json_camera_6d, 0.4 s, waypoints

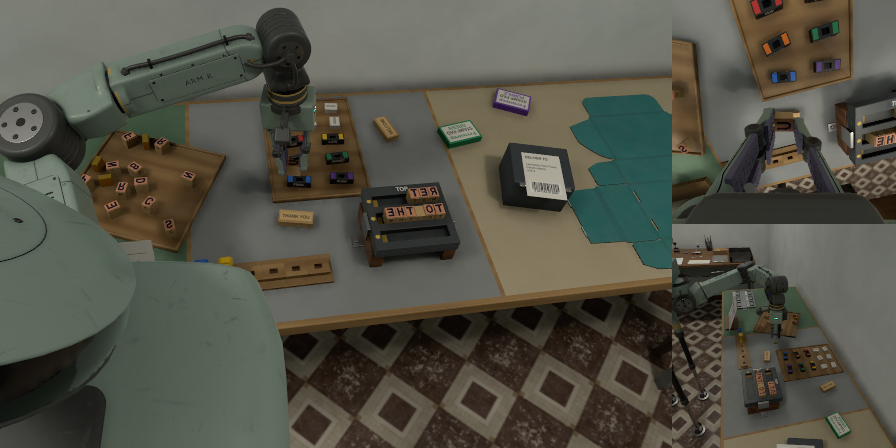R -76 -113 1001, 0 61 79, 100 6 -4, 23. Base. Camera 865, 7 -60 -80
{"arm": {"position": [-0.076, -0.113, 1.001], "rotation": [0.075, -0.791, 0.607, 0.997, 0.061, -0.045], "gripper": 0.023}, "base": [0.000, 0.000, 0.000]}

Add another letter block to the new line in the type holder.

{"arm": {"position": [0.044, -0.097, 1.000], "rotation": [0.764, -0.478, 0.433, 0.645, 0.566, -0.513], "gripper": 0.019}, "base": [0.000, 0.000, 0.000]}
